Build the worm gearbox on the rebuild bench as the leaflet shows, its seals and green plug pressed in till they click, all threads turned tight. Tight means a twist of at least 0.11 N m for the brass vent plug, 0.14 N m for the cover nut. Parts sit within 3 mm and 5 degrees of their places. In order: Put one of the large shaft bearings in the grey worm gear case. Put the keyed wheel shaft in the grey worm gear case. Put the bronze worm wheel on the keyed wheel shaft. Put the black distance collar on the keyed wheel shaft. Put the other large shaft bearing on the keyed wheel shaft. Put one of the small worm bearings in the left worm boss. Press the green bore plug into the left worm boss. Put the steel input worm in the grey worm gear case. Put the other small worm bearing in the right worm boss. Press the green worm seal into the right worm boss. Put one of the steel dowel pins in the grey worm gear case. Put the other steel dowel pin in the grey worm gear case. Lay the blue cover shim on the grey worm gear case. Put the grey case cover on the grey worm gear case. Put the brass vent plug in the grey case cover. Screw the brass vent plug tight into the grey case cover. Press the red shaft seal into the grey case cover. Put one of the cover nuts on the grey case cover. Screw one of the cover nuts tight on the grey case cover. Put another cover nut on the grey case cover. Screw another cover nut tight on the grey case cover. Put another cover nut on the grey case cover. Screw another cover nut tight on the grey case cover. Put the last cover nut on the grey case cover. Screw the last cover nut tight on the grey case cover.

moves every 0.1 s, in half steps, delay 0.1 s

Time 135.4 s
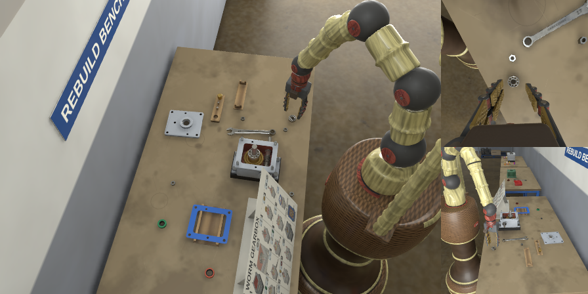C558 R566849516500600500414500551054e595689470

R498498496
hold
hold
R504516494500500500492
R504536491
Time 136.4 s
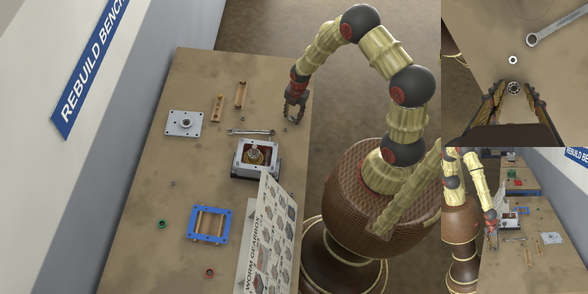C558 R566859515500600500414500551046e592695474

hold
R501502497500500500460
R501502497500500500490
R503502496500500500490
R503502496501500502490
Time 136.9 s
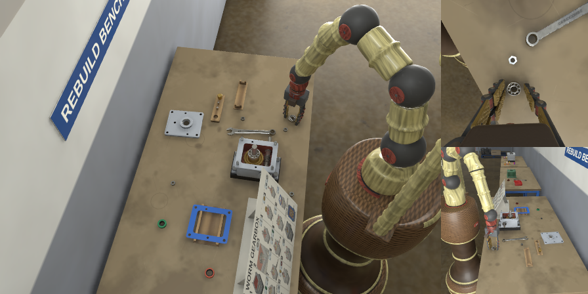C558 R566859515500600500414500551046e591696474

hold
R502502499500500500460
R500502500500500500461
hold
hold
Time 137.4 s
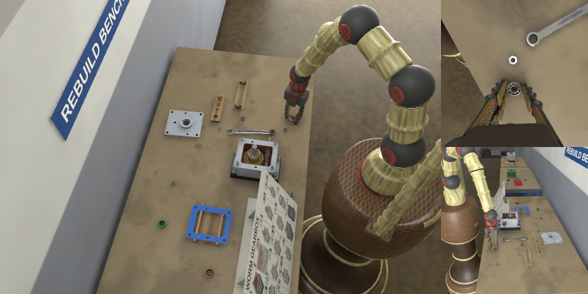C558 R566859515500600500414500550035e591696474

hold
hold
hold
hold
hold
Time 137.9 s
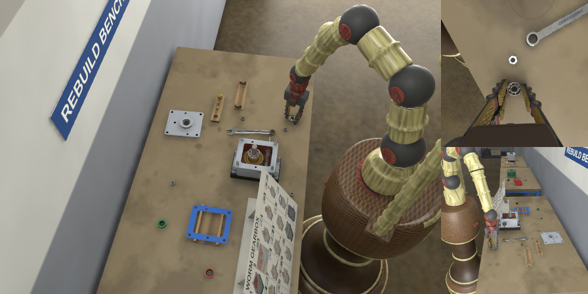C558 R566860515500600500414500550033e591696474

hold
hold
R500476496489516501500
R496452493474538502500
R486438489457562499500
R474444480443580493500
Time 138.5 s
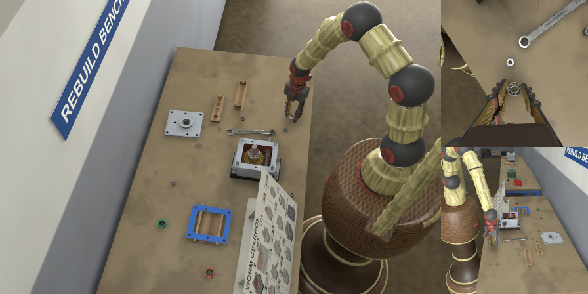C558 R565854514499599487425507566033e593694475

R461458475437588482500
R455472473433586473500
R452484472431580465500
R453490470431576456500
R456492466431570448500
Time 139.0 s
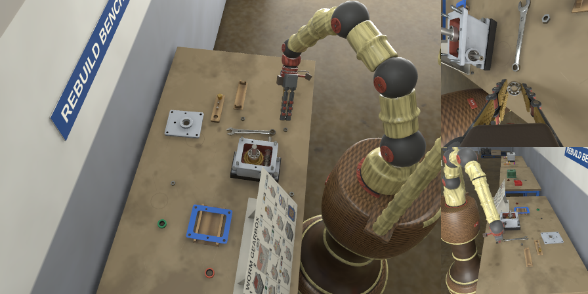C558 R554846508490577437497563578033e591706491

R458492465428562442500
R460492462426552434500
R462494456425544428500
R465494448425534423500
R471492443426524425500
